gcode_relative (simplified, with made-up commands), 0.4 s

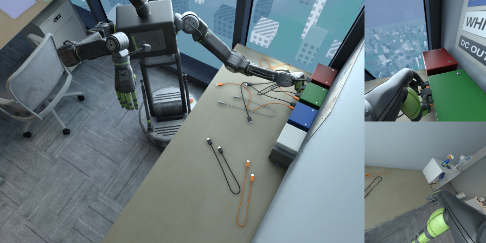R 500 -51 525, 0 0 -100, 100 0 0, 96, tips 15 -12 123, 21 106 124, 4 106 125, -13 107 122, -28 104 102. L 350 775 148, 24 40 -89, 87 -50 1, 7, tips 15 -31 107, 18 -61 109, 7 -45 62, -10 -43 56, -22 -42 51. Base. Camera 1150 161 1526, -45 -3 -89, 10 99 -8

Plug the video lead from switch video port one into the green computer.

T1 G91 G1 X-0.3 Y-0.8 Z0.1
T2 G91 G1 X2.1 Y2.9 Z0.5 A0.0 B0.0 C0.0 S0.0
T2 M100 (thumb) -1.2 -0.5 -0.5
T2 M100 (index) 0.1 0.4 2.0
